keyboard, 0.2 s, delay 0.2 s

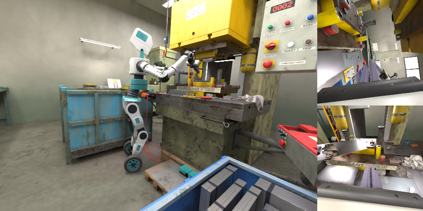R 403 -149 1405, 58 50 65, 67 16 -72, 4. L 287 -171 1668, 74 15 -66, 9 -99 -13, 2. Base. Camera 890, 1 16 99, 100 -4 0

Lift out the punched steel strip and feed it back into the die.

R> d4 f4 w11 k3 e1 l1 x4 L> d22 f8 s5 k1 q8 l1 x2
